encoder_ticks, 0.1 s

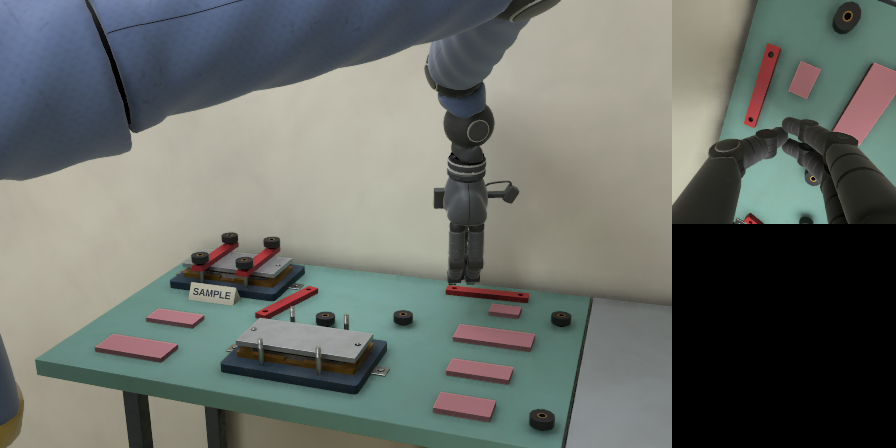R joints 103 17 -121 78 -56 15 -74, 939 -46 870, 11 12 -99, -67 -73 -16, 0, tips 0 -6 176, 15 7 178, -15 8 177. Torso joints 665. Base. Camera -56 -875 1376, 62 72 -31, 75 -66 -2
3225,2244,667,2935,1407,2223,1211,0,0,-6,176,15,7,178,-15,8,177,665,0,0,2048

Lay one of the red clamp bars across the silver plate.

3222,2232,665,2913,1394,2232,1220,2,0,-15,177,15,14,178,-15,16,178,665,0,0,2048
